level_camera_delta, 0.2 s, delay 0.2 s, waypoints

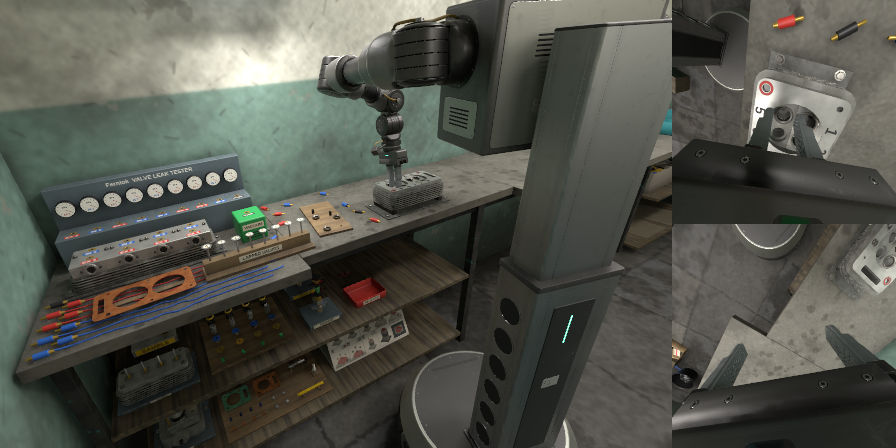R 574 238 1226, 0 100 0, -97 0 25, 110. L 189 437 1158, 9 98 -17, -48 19 86, 29. Base. Camera 1341, -3 45 89, 100 6 0

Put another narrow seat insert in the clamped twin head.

R500500500501498500500 L490482498501500499505 B500500500
